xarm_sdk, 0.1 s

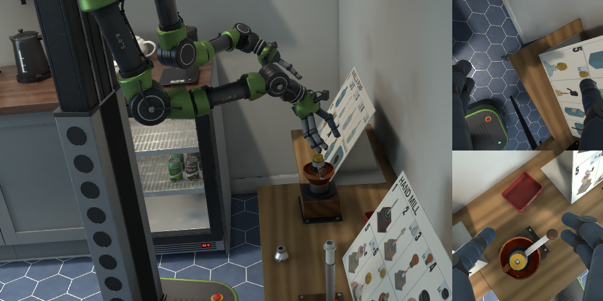R 596 -16 264, 52 -25 -82, -38 -92 4, 81, tips 0 -49 146, 12 49 147, -12 49 147. L 394 571 228, 38 18 -91, 88 -37 30, 126, tips 0 75 145, 12 -74 147, -12 -74 147. Base. Camera 670 -1432 974, -23 86 -45, 97 20 -10
right.set_servo_cartesian([596.0, -16.2, 263.6, 177.4, -35.2, -20.9])
right.set_gripper_position(545)
right.move_thumb(0.0, -49.1, 145.7)
right.move_index(11.5, 48.8, 146.9)
right.move_middle(-11.5, 48.8, 146.9)
left.set_servo_cartesian([393.5, 570.7, 227.6, 161.8, -17.7, 73.0])
left.set_gripper_position(850)
left.move_thumb(0.0, 75.2, 145.4)
left.move_index(11.5, -74.1, 146.5)
left.move_middle(-11.5, -74.1, 146.5)
base.move(0.0, 0.0, 0.0)

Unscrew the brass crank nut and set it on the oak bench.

right.set_servo_cartesian([584.4, -0.1, 251.9, 176.6, -25.2, -30.0])
right.set_gripper_position(497)
right.move_thumb(0.0, -45.1, 145.7)
right.move_index(11.5, 44.8, 146.9)
right.move_middle(-11.5, 44.8, 146.9)
left.set_servo_cartesian([393.3, 570.5, 227.8, 161.8, -17.7, 73.0])
base.move(0.1, 0.0, 0.0)
